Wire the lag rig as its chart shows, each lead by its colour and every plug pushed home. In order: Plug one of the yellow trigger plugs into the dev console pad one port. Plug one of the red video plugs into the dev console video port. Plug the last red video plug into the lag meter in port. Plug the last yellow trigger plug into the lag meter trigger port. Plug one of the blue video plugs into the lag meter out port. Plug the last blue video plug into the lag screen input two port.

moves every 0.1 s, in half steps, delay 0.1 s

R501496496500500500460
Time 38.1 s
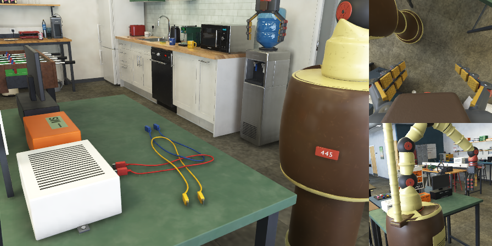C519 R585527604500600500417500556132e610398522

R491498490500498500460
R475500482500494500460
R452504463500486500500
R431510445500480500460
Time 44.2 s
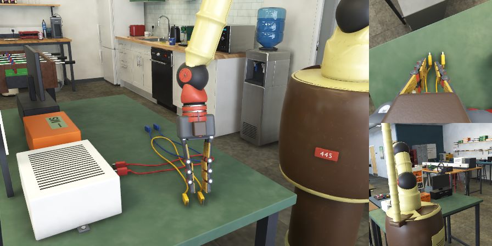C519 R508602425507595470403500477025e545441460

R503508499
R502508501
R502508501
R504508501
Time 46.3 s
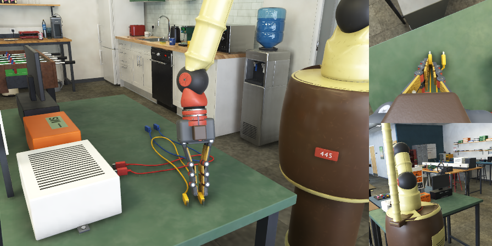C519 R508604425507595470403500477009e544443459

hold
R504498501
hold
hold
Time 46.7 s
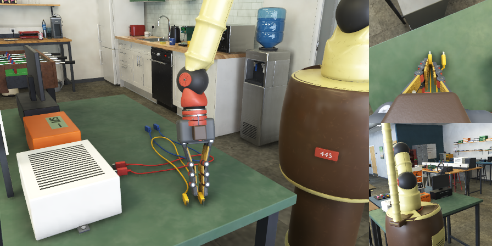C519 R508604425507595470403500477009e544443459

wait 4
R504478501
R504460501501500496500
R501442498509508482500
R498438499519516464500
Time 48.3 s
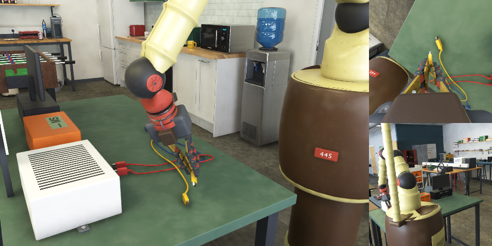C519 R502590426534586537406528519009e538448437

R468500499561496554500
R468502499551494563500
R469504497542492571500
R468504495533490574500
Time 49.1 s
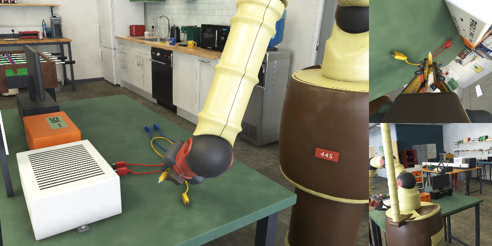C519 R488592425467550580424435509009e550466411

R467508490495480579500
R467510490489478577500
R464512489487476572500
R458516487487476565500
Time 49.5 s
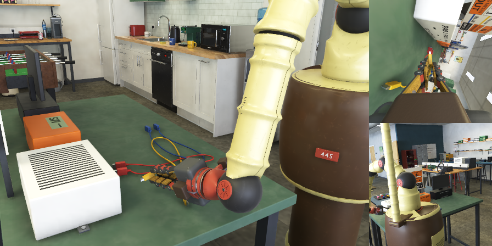C519 R481594424436526572467406505009e554479407

R459520485489480547500
R463522484495488526500
R477514487
R491504495
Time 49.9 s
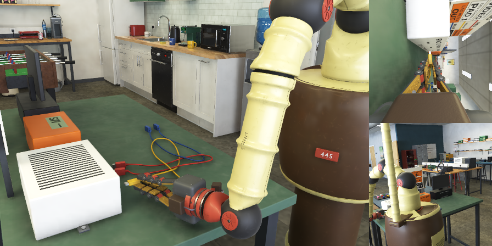C519 R473599421424510564494401508009e553494407

hold
hold
hold
R500498500
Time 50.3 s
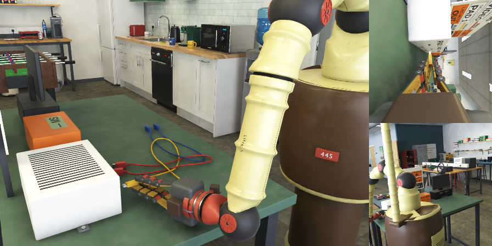C519 R473599420423510564494401508009e553496407

R498498499
R496498499502500501500
R492498497503500503500
R491498497505498504500
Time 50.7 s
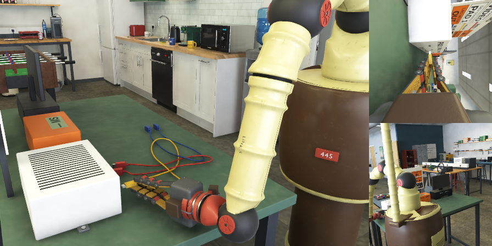C519 R472599420424509564494400507009e553496407

R492500497505498504500
R492498497
R493498495504500501500
R491496495
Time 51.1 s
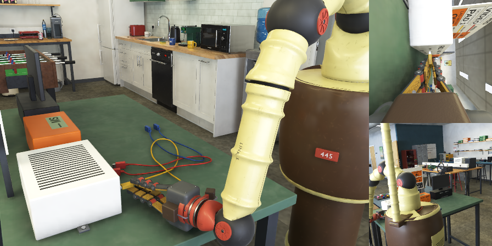C519 R470600419423506563496400505009e552500407

R491496495
R491496495
R491498495
R489498494
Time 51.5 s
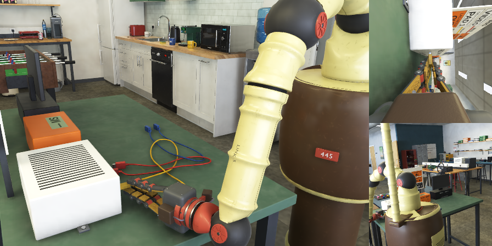C519 R468599418423505564497400503009e552501407

R488496493500498500500
R486496493
R482496491
R480494491
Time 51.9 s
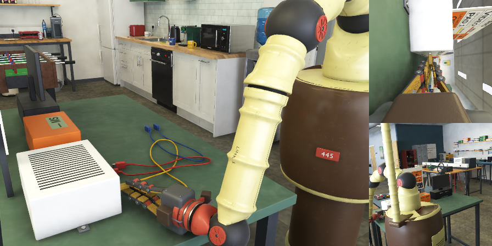C519 R467600417424504564497400503009e551503407

R480494491
hold
hold
hold
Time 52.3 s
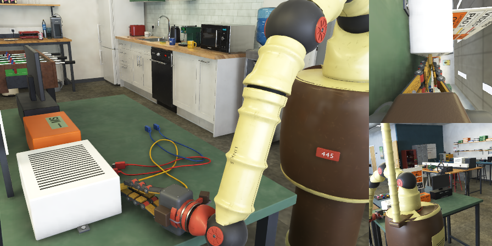C519 R466599416424504565497400503009e551504407

R487494495
R491494497
R494494500
R497494501
R501494503
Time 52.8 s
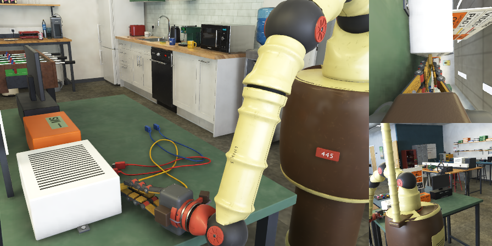C519 R466599416423504564497400503009e551503407

R504494506
hold
hold
hold
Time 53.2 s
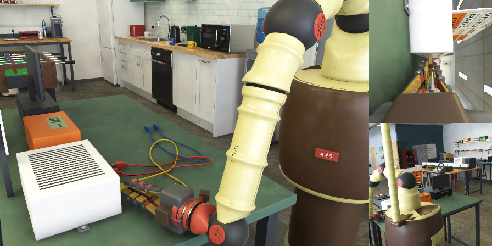C519 R466599417422505563496400503009e551502407

R505494504499502502516
hold
hold
hold
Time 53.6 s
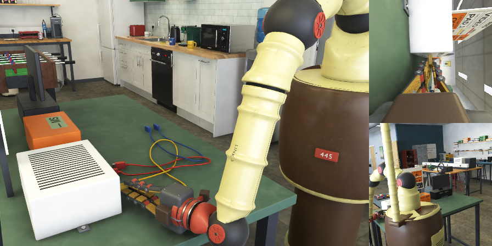C519 R466599417423505563496400504009e551501407

R504498501500500500500
hold
R500498500
hold
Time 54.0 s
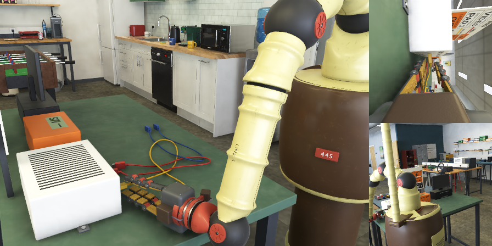C519 R467599417423505563497400504025e551501407

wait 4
R501496503
hold
hold
hold
R511494487
R520490473
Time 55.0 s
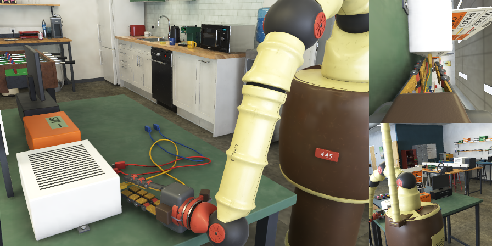C519 R466599417423505563497400504025e551501407

R528484470499500497500
R531478479495500490500
R536468490488506474500
R540460500479514458500
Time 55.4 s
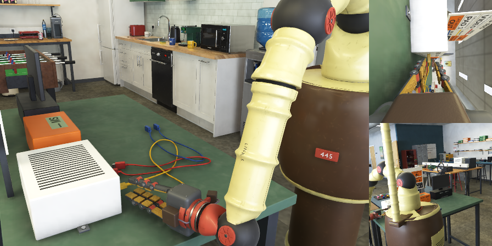C519 R471597412423508563494400505025e555498404

R552450502467522443500
R567446503459524438500
R579442499450524439500
R592442499444522443500
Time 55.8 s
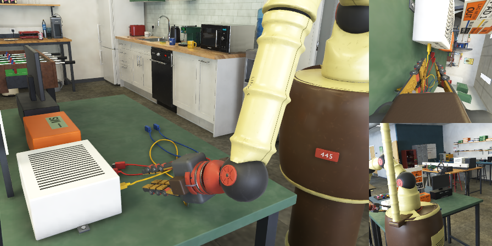C519 R482589412439545565463411526025e558467407

R601440492439520452500
R609440487433518461500
R615444482430514470500
R618446479428512480500
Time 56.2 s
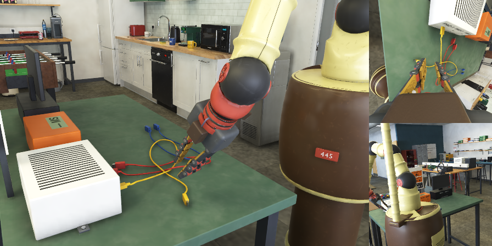C519 R502578410467584543444445562025e566433423

R617452477430512487500
R610458474431510496500
R594466477444506501500
R572476484463502502500
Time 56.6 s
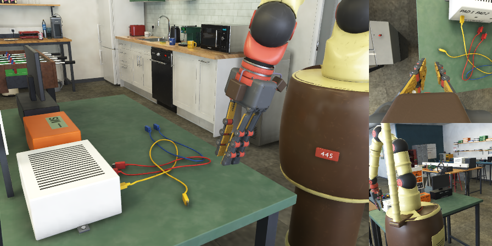C519 R525569404475597500446486583025e581412443

R545486489481500499500
R520496492
hold
hold
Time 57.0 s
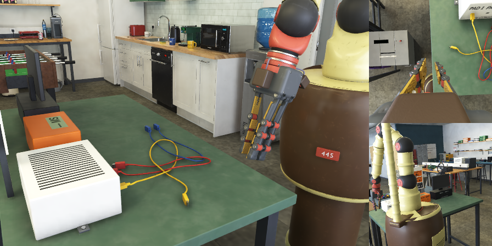C519 R535565401473595484447499585025e590409450

hold
hold
R502496505
R502496505
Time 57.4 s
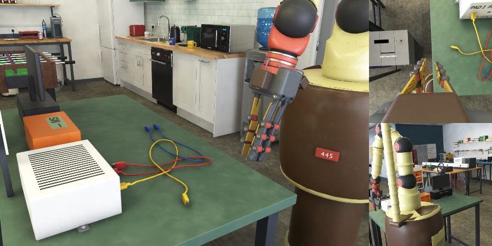C519 R535566401474595484447500585025e590409450

R501496504
hold
hold
hold
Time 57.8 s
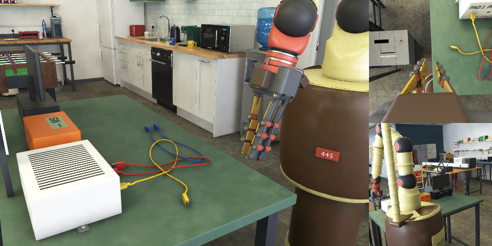C519 R535565402474595484447500585025e589409450

B500499500
B499497500
B497493500
B495488500
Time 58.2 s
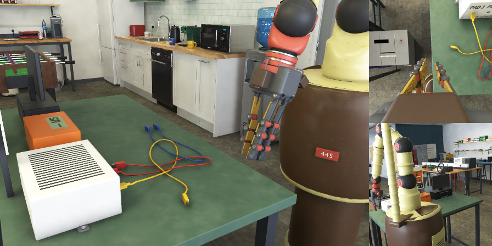C519 R535565402474595484447499585025e589409450

B493484500
B492481500
B491477500
B489472500
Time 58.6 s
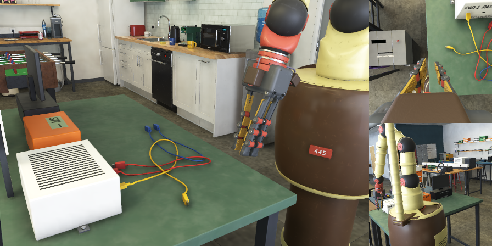C519 R531565408474595484447500585025e586409456

B487469500
B486466500
B485462500
B484459500
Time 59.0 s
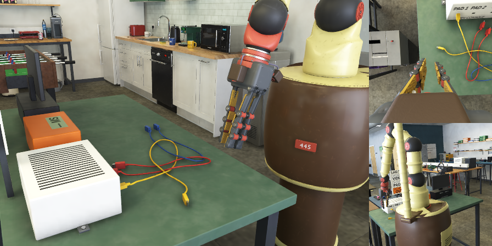C519 R524565418474595484447499585025e579409467

B482456500
B481453499
B480450499
B480449500
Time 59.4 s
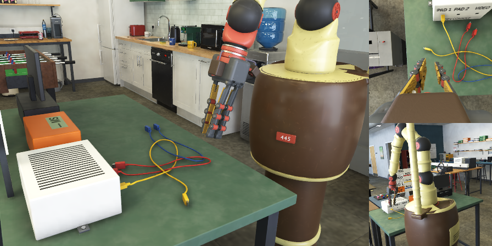C519 R514565434474595484447499585025e568409483

B479447500
B478445500
B477443500
B476441500
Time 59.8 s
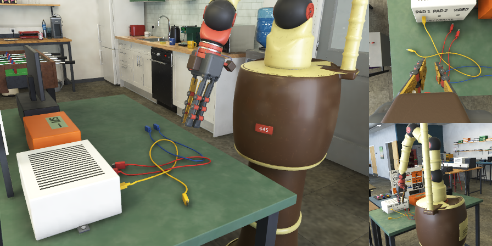C519 R501565453474595484447499585025e555409502

B476440500
B476440500
B476440500
B475440499
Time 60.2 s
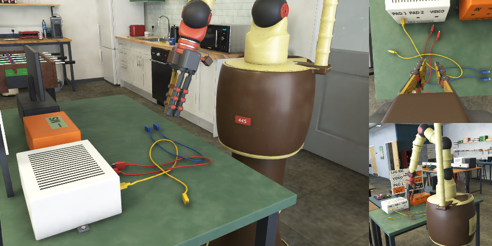C519 R486565475474595484447500585025e541409524

B475440499
B476440500
B477440500
B477442500
